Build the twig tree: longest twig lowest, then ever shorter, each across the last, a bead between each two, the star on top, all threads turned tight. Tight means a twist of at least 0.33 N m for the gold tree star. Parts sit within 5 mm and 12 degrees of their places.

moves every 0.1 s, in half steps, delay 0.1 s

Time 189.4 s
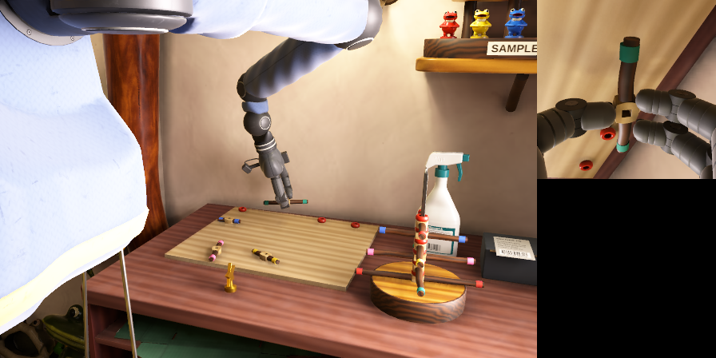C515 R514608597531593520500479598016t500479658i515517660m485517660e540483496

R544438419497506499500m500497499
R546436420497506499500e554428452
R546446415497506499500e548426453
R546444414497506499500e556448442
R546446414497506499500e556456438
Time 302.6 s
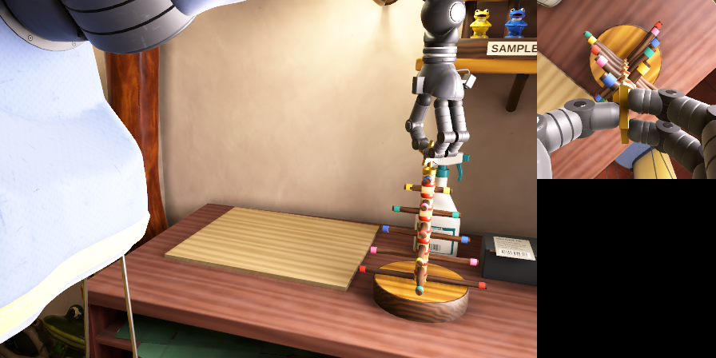C515 R580550485500600501527500404002t500486658i515509660m485511660e597437381

hold
hold
R496500497500514500500
R496502497500524500500
R496502497499526498500e501502502
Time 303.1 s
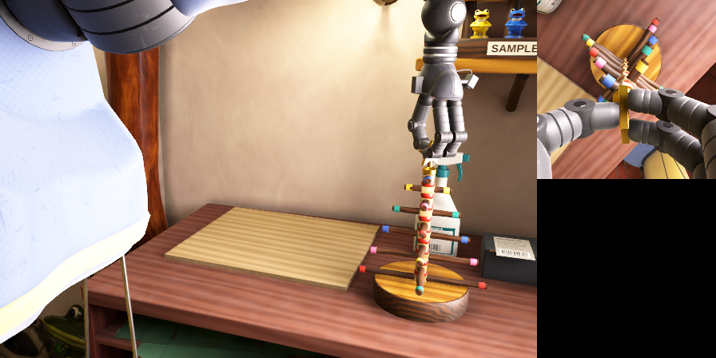C515 R580550485500600501519501402002t500486658i515509660m485511660e597437381

R496502497499526498500
R496502497500528500500
R496502497500526500500i500488493m500483491
R496502497499518498500
hold
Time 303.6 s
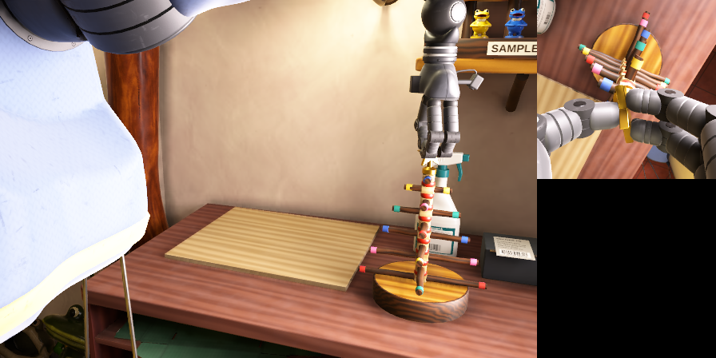C515 R579550485500600501497501400003t500485659i515508660m485513660e597438381

hold
Rt500514492i500492495m500485493
Rt500505497i500497498m500494498
Rt500499500i500501500m500500501
Rt500498500i500502500m500502500
Rt500497500i500504500m500503500
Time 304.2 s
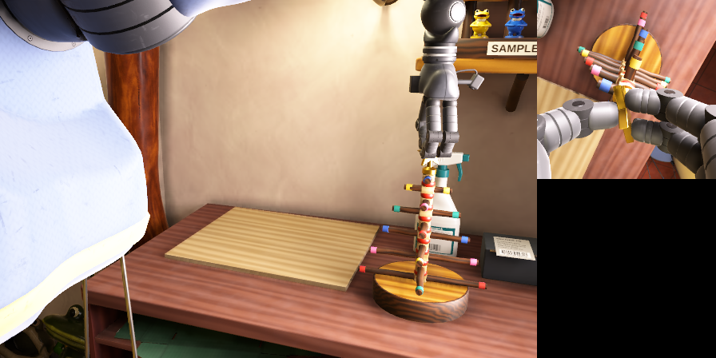C515 R579550485500600501495501400005t500484659i515508660m485515661e597438381

Rt500496500i500505500m500504500
R497500499500502500500t500488500i500515500m500512499
Rt500488500i500515500
Rt500493500m500507499
Rt500499499m500502500
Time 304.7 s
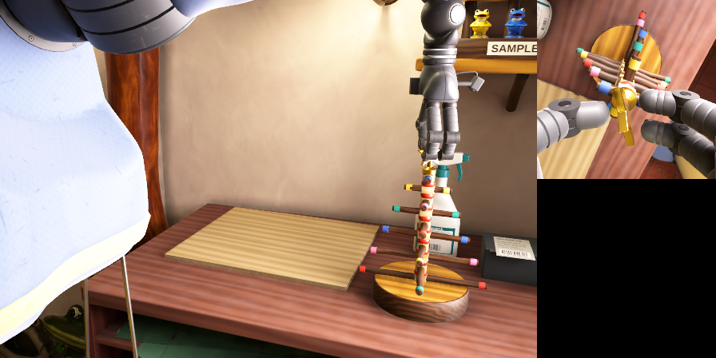C515 R580551485500600500493500400030t500472659i515522660m485526660e597438382

hold
Rt500501500
R497494499
R496484497
R496468497
R497448499e493478495
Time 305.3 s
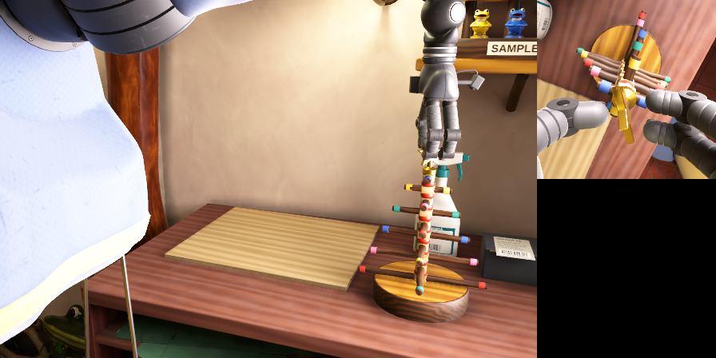C515 R579550485500600500493500400032t500472659i515526660m485526660e597438381

R497432499
R496428500
R497436499
R498452501
R497468499
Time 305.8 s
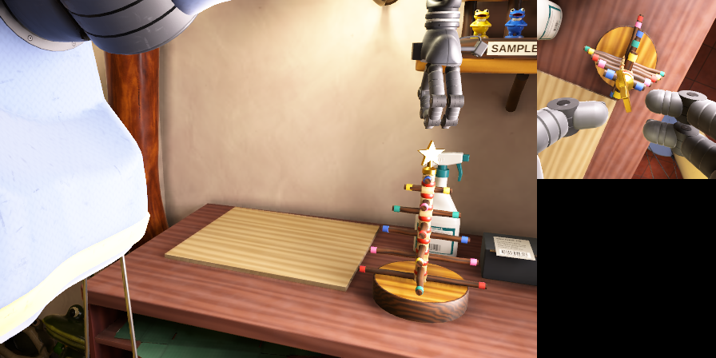C515 R579534485500600501493501400032t500472659i515526660m485526660e595431378

R496484500
hold
hold
hold
R496496497
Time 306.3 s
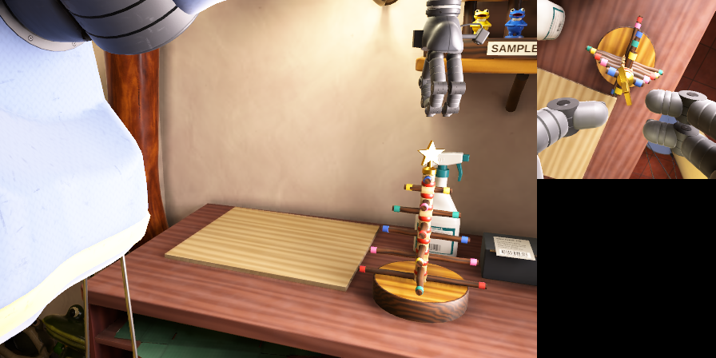C515 R579530485500600500493500400032t500472659i515526660m485526660e594430379

hold
hold
hold
hold
hold
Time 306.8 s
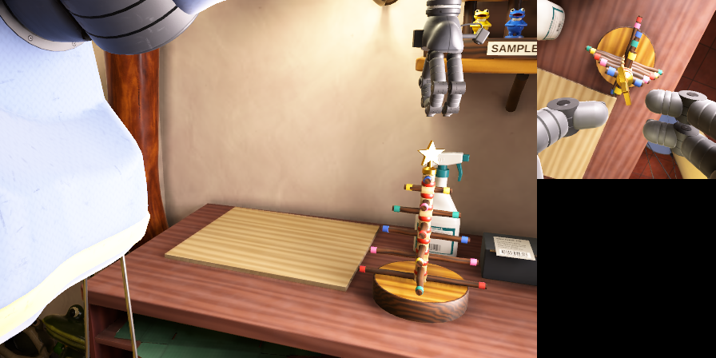C515 R579530485500600500493500400032t500472659i515526660m485526660e594430379

hold
hold
hold
hold
hold
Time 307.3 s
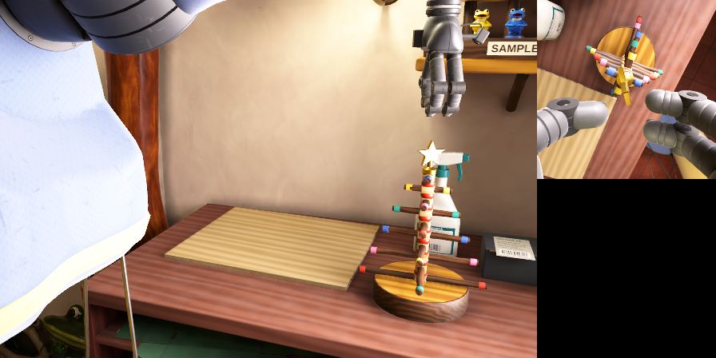C515 R579530485500600500493500400032t500472659i515526660m485526660e594430379

done
